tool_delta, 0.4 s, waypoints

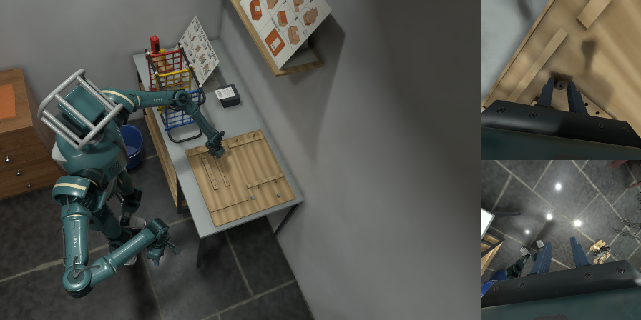R -121 1488 376, -1 96 -27, -28 -26 -93, 36. L 111 1818 1069, 10 99 12, 77 0 -64, 26. Base. Camera 1854, 12 86 50, 99 -14 0

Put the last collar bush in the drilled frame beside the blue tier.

L500500500500501500476 B500500500
